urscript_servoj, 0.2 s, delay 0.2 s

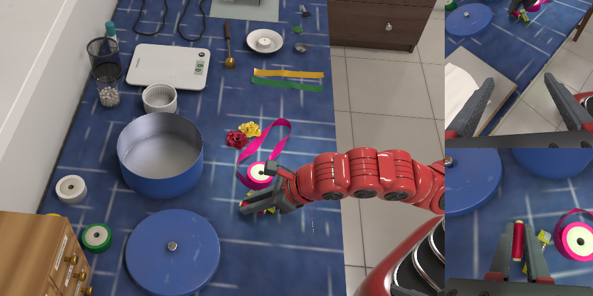R joints 23 6 -14 27 -47 -28 -161, 584 -429 33, 36 -54 -76, -83 -55 0, 16. L joints -34 12 29 18 95 -32 117, 584 -91 134, -1 -75 -66, -100 3 -2, 80. Torso joints 645. Camera 997 -53 944, -41 -46 -79, -77 64 3
servoj([0.4047, 0.0981, -0.2431, 0.4733, -0.8184, -0.4944, -2.8022]) # right
rq_move(205) # right
servoj([-0.5895, 0.2133, 0.5057, 0.3110, 1.6640, -0.5584, 2.0451]) # left
rq_move(0) # left
set_torso([0.645])

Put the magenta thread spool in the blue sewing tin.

servoj([0.5543, 0.1905, -0.2287, 0.4450, -0.7319, -0.5606, -2.9064]) # right
rq_move(255) # right
servoj([-0.5897, 0.2129, 0.5053, 0.3109, 1.6633, -0.5580, 2.0439]) # left
